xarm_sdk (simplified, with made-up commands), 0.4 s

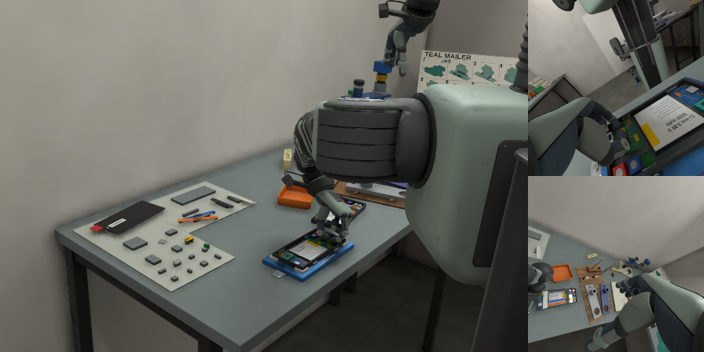R 562 12 402, 0 0 -100, 100 0 0, 81, tips 13 -10 103, 18 89 104, 3 90 105, -11 90 102. L 488 126 21, -32 13 -94, 63 77 -11, 0, tips 15 -29 91, 15 -45 93, 6 -37 54, -8 -36 48. Base. Camera -569 402 618, 92 -10 -38, -9 -99 5
right.set_servo_cartesian([562.2, 11.6, 402.3, -179.9, 0.1, 90.0])
right.set_gripper_position(850)
right.move_thumb(12.5, -10.3, 103.3)
right.move_index(17.8, 89.0, 104.3)
right.move_middle(3.3, 89.6, 105.3)
right.move_ring(-10.6, 89.9, 102.2)
left.set_servo_cartesian([488.3, 126.0, 20.9, -173.4, -19.1, 138.8])
left.set_gripper_position(0)
left.move_thumb(14.6, -29.2, 90.7)
left.move_index(15.5, -45.3, 92.9)
left.move_middle(5.6, -37.5, 54.1)
left.move_ring(-8.3, -35.9, 48.0)
base.move(0.0, 0.0, 0.0)

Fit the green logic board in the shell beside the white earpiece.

right.set_servo_cartesian([562.0, 11.4, 402.4, -179.9, 0.2, 90.0])
left.set_servo_cartesian([487.9, 125.3, 22.3, -173.3, -19.1, 139.8])
left.set_gripper_position(4)
left.move_thumb(14.7, -34.1, 88.5)
left.move_index(16.3, -40.2, 89.8)
left.move_middle(5.5, -37.1, 54.4)
left.move_ring(-8.3, -36.0, 48.0)
base.move(-0.1, -0.1, 0.0)
